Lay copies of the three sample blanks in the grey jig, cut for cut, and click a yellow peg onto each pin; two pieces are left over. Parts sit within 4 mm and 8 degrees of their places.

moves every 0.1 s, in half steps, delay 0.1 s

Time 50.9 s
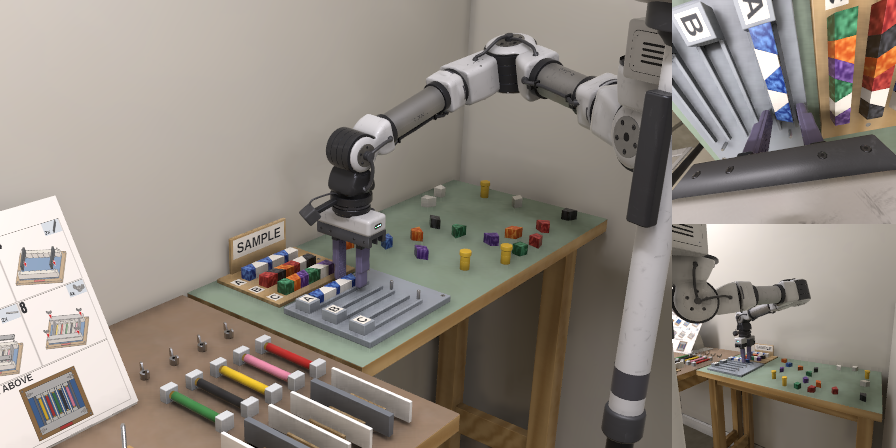C521 R507667620501600502423499564035e577583669

R502488501
R503480506
R506474515
R513470535502500501500
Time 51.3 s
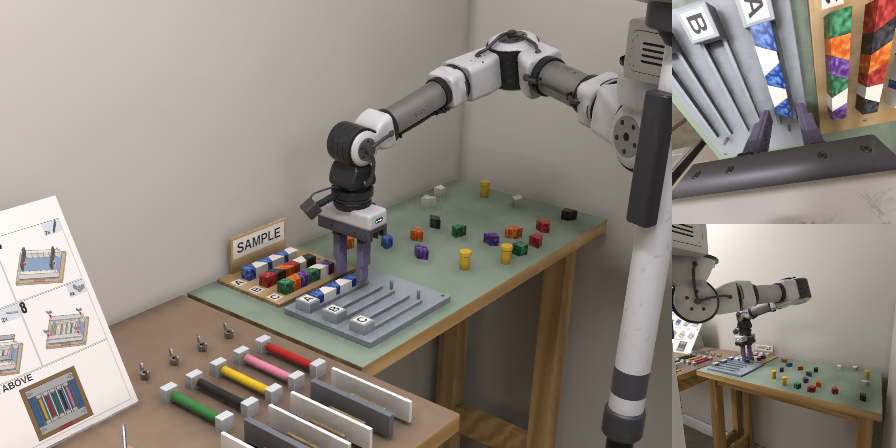C521 R508665620501600502423499564035e578582669

R522472556503500504500
R533480585503500506500
R541488608505500507500
R549494621505500507500
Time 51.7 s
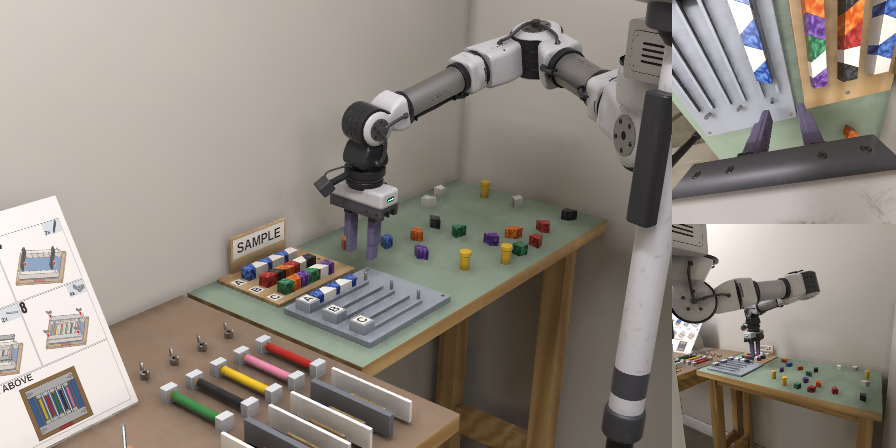C521 R513659635498600505424495564035e589578673

R551498627507500508500
R551500629507500508500
R550502629505500507500
R551502629506500506500
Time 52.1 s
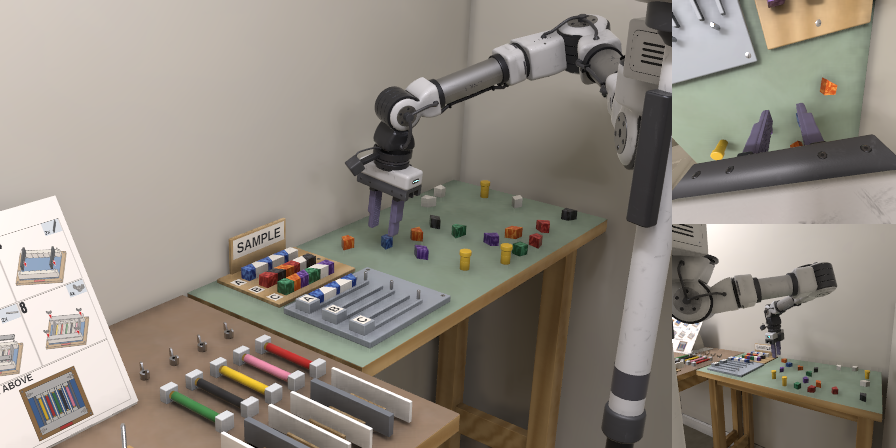C521 R523659662492599509424488564035e611576677

R550500629508500507500
R550500629507500508500
R550500629507500508500
R551500629507500508500
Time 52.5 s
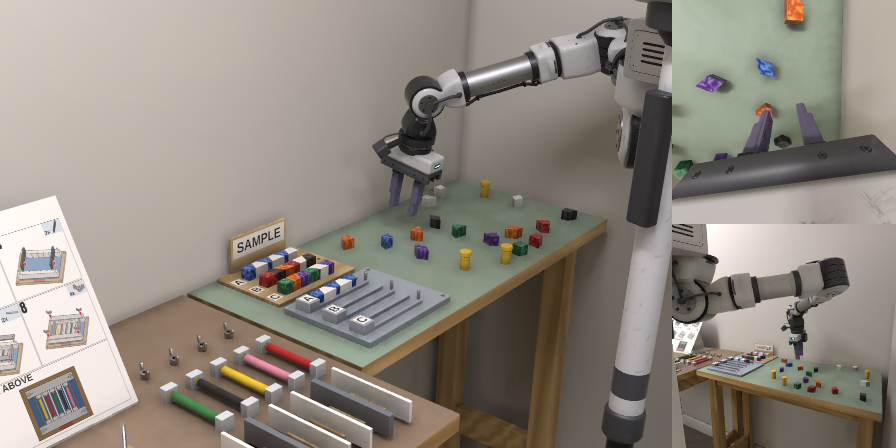C521 R534659689486598513425481563035e628577677

R551500629507500508500
R550500629507500508500
R550502629507500508500
R549506626507500508500
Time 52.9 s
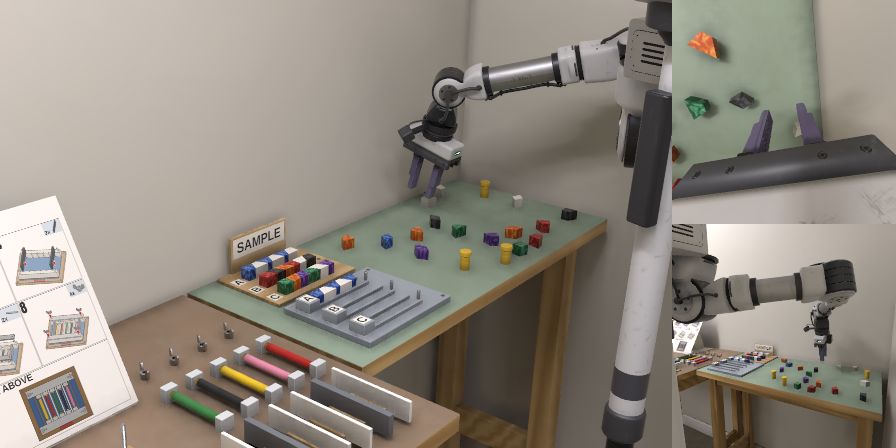C521 R545659716480597517426474562035e638580676

R548508623507500508500
R542510606506500506500
R533512585504500505500
R519512556503500504500
